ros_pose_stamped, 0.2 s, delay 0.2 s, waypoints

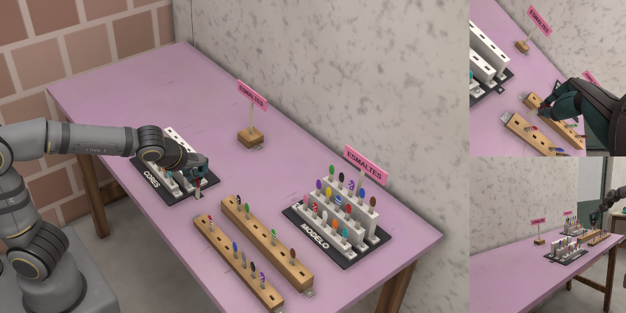R 451 -25 161, 4 0 -100, 100 -4 4, 0, tips 12 34 105, 15 46 106, 6 36 55. Base. Camera -12 -828 1046, 44 61 -66, 81 -58 0
pose: {position: {x: 0.4511, y: -0.0250, z: 0.1609}, orientation: {x: 0.720, y: 0.694, z: 0.013, w: 0.015}}
gripper: {position: 0.0000}
thumb: {thumb_x: 0.0125, thumb_y: 0.0335, thumb_z: 0.1048}
index: {index_x: 0.0145, index_y: 0.0462, index_z: 0.1059}
middle: {middle_x: 0.0056, middle_y: 0.0364, middle_z: 0.0549}
base: {forward: 0.0000, left: 0.0000, turn_left: 0.000}

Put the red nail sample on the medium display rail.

pose: {position: {x: 0.4580, y: 0.0490, z: 0.1540}, orientation: {x: 0.708, y: 0.706, z: -0.002, w: 0.003}}
thumb: {thumb_x: 0.0137, thumb_y: 0.0425, thumb_z: 0.1020}
index: {index_x: 0.0155, index_y: 0.0371, index_z: 0.1028}
middle: {middle_x: 0.0055, middle_y: 0.0364, middle_z: 0.0548}
base: {forward: -0.0001, left: -0.0002, turn_left: 0.000}
